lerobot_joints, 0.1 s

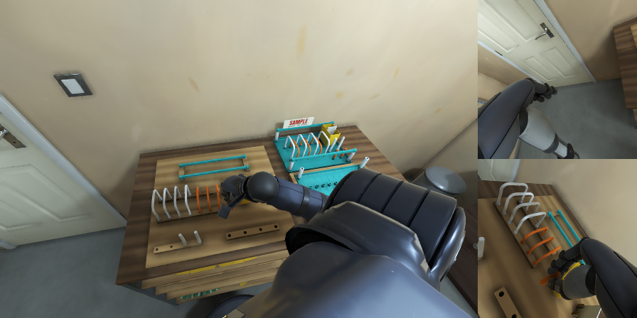R joints -18 39 -10 139 12 -77 38, 366 -249 176, 0 1 -100, 100 -4 0, 3, tips 14 38 125, 24 56 126, 7 56 126, -9 39 63, -21 39 57. L joints 23 61 9 141 67 -107 41, 392 317 429, 0 0 -100, -100 0 0, 96, tips 15 12 123, 21 -106 124, 4 -106 125, -13 -107 122, -28 -104 102. Torso joints 850. Base. Head -41 49. Camera 109 -52 758, 50 -44 -75, -66 -75 0
{"right_j1.pos": -17.6, "right_j2.pos": 38.8, "right_j3.pos": -10.4, "right_j4.pos": 138.6, "right_j5.pos": 11.7, "right_j6.pos": -77.2, "right_j7.pos": 37.7, "right_grip.pos": 3, "right_thumb_x.pos": 14.4, "right_thumb_y.pos": 37.9, "right_thumb_z.pos": 124.9, "right_index_x.pos": 24.2, "right_index_y.pos": 55.5, "right_index_z.pos": 126.0, "right_middle_x.pos": 6.5, "right_middle_y.pos": 56.1, "right_middle_z.pos": 125.6, "right_ring_x.pos": -9.4, "right_ring_y.pos": 38.9, "right_ring_z.pos": 63.3, "right_little_x.pos": -20.9, "right_little_y.pos": 39.3, "right_little_z.pos": 56.7, "left_j1.pos": 23.4, "left_j2.pos": 61.4, "left_j3.pos": 8.8, "left_j4.pos": 140.6, "left_j5.pos": 67.0, "left_j6.pos": -107.1, "left_j7.pos": 41.5, "left_grip.pos": 100, "left_thumb_x.pos": 15.0, "left_thumb_y.pos": 12.0, "left_thumb_z.pos": 123.1, "left_index_x.pos": 21.1, "left_index_y.pos": -105.7, "left_index_z.pos": 124.2, "left_middle_x.pos": 4.0, "left_middle_y.pos": -106.2, "left_middle_z.pos": 125.3, "left_ring_x.pos": -12.6, "left_ring_y.pos": -106.9, "left_ring_z.pos": 121.5, "left_little_x.pos": -28.2, "left_little_y.pos": -104.4, "left_little_z.pos": 102.2, "t1.pos": 849.7, "forward.pos": 0.0, "left.pos": 0.0, "turn_left.pos": 0.0, "pan.pos": -41.3, "tilt.pos": 48.7}

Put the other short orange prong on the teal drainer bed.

{"right_j1.pos": -33.3, "right_j2.pos": 43.5, "right_j3.pos": 4.0, "right_j4.pos": 139.1, "right_j5.pos": 15.0, "right_j6.pos": -68.0, "right_j7.pos": 40.4, "right_grip.pos": 0, "right_thumb_x.pos": 15.6, "right_thumb_y.pos": 41.5, "right_thumb_z.pos": 123.8, "right_index_x.pos": 23.6, "right_index_y.pos": 53.4, "right_index_z.pos": 125.3, "right_middle_x.pos": 6.4, "right_middle_y.pos": 54.5, "right_middle_z.pos": 124.9, "right_ring_x.pos": -9.5, "right_ring_y.pos": 39.4, "right_ring_z.pos": 63.2, "right_little_x.pos": -20.6, "right_little_y.pos": 39.3, "right_little_z.pos": 56.6, "left_j1.pos": 23.3, "left_j2.pos": 61.4, "left_j3.pos": 8.9, "left_j4.pos": 140.6, "left_j5.pos": 67.0, "left_j6.pos": -107.1, "left_j7.pos": 41.4, "left_grip.pos": 100, "left_thumb_x.pos": 15.0, "left_thumb_y.pos": 12.0, "left_thumb_z.pos": 123.1, "left_index_x.pos": 21.1, "left_index_y.pos": -105.7, "left_index_z.pos": 124.2, "left_middle_x.pos": 4.0, "left_middle_y.pos": -106.2, "left_middle_z.pos": 125.3, "left_ring_x.pos": -12.6, "left_ring_y.pos": -106.9, "left_ring_z.pos": 121.6, "left_little_x.pos": -28.2, "left_little_y.pos": -104.4, "left_little_z.pos": 102.2, "t1.pos": 849.7, "forward.pos": 0.0, "left.pos": -0.1, "turn_left.pos": 0.0, "pan.pos": -41.3, "tilt.pos": 48.7}
